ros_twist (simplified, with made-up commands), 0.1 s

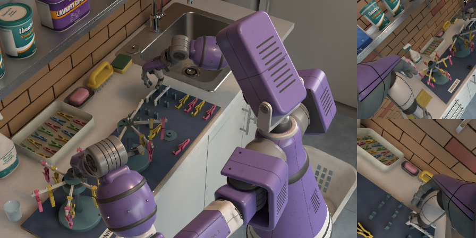R 580 -295 161, 0 0 -100, 100 2 0, 17, tips 15 30 124, 24 62 125, 7 62 125, -10 40 66. L 329 399 449, 0 0 -100, -92 39 0, 90, tips 15 6 124, 23 -99 125, 6 -99 125, -10 -40 66. Base. Camera -263 1072 1477, 35 -65 -68, -88 -48 1

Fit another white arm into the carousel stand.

right_twist: {linear: {x: 0.039, y: -0.189, z: -0.127}, angular: {x: 0.00, y: -0.03, z: -0.10}}
right_gripper: {position: 0.000}
right_thumb: {thumb_x: 0.000, thumb_y: -0.027, thumb_z: 0.003}
right_index: {index_x: 0.004, index_y: 0.009, index_z: 0.004}
right_middle: {middle_x: 0.000, middle_y: 0.000, middle_z: 0.000}
right_ring: {ring_x: 0.000, ring_y: 0.000, ring_z: 0.000}
left_twist: {linear: {x: 0.000, y: 0.000, z: 0.000}, angular: {x: 0.00, y: 0.00, z: 0.00}}
left_gripper: {position: 0.090}
left_thumb: {thumb_x: 0.000, thumb_y: 0.000, thumb_z: 0.000}
left_index: {index_x: 0.000, index_y: 0.000, index_z: 0.000}
left_middle: {middle_x: 0.000, middle_y: 0.000, middle_z: 0.000}
left_ring: {ring_x: 0.000, ring_y: 0.000, ring_z: 0.000}
cmd_vel: {linear: {x: 0.000, y: 0.000}, angular: {z: 0.00}}
